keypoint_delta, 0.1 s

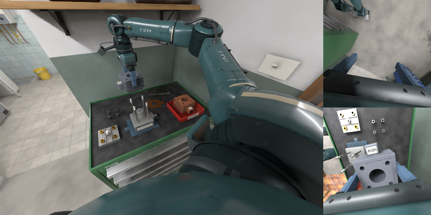R -152 246 483, 0 100 0, -54 0 84, 92. L -521 188 -158, 0 100 0, -70 0 -72, 110. Base. Head -46 42. Camera 463, 0 67 74, 100 0 0

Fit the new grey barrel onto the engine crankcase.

R514476470524500537476500463 L500500499501501500501501500 B500500500 E500500
